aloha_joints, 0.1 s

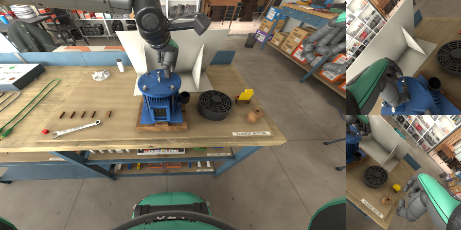R joints 139 96 -91 128 97 -89 24, 380 -332 276, 1 0 -100, 98 18 1, 11, tips 17 28 106, 18 65 107, 7 43 74, -10 40 66, -21 39 60. L joints 128 28 -107 104 82 -62 64, 520 -10 178, -1 0 -100, -96 29 1, 12, tips 18 -28 106, 17 -66 108, 7 -44 74, -10 -40 66, -22 -39 59. Torso joints 226. Base. Head -2 43. Camera 144 -3 410, 62 -2 -78, -3 -100 0
[2.234, 0.488, -1.874, 1.819, 1.431, -1.086, 1.122, 0.12, 0.018, -0.028, 0.106, 0.017, -0.066, 0.108, 0.007, -0.044, 0.074, -0.010, -0.040, 0.066, -0.022, -0.039, 0.059, 2.423, 1.669, -1.586, 2.227, 1.688, -1.551, 0.414, 0.12, 0.017, 0.028, 0.106, 0.018, 0.065, 0.107, 0.007, 0.043, 0.074, -0.010, 0.040, 0.066, -0.021, 0.039, 0.060, 0.226, 0.000, 0.000, 0.000, -0.034, 0.749]

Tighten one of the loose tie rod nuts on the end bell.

[2.246, 0.460, -1.881, 1.815, 1.413, -1.141, 1.232, 0.05, 0.018, -0.032, 0.106, 0.018, -0.061, 0.108, 0.007, -0.044, 0.074, -0.010, -0.040, 0.066, -0.021, -0.039, 0.059, 2.423, 1.668, -1.586, 2.228, 1.688, -1.551, 0.416, 0.11, 0.017, 0.028, 0.106, 0.018, 0.065, 0.107, 0.007, 0.043, 0.074, -0.010, 0.040, 0.066, -0.020, 0.039, 0.059, 0.226, 0.000, 0.000, 0.000, -0.033, 0.749]
